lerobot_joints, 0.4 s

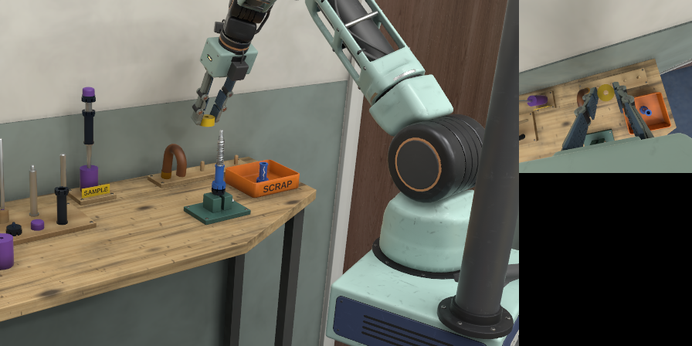R joints 15 47 -30 72 39 44 -34, 651 -367 156, 40 -16 -90, -37 -93 0, 35. Torso joints 261. Camera -251 1000 624, 46 -82 -34, -86 -51 7
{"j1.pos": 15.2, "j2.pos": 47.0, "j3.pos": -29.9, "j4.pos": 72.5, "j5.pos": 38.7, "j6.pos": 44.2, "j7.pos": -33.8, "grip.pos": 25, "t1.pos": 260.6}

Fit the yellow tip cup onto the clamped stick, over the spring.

{"j1.pos": 6.5, "j2.pos": 31.9, "j3.pos": -33.8, "j4.pos": 88.3, "j5.pos": 32.9, "j6.pos": 43.1, "j7.pos": -31.1, "grip.pos": 18, "t1.pos": 260.6}
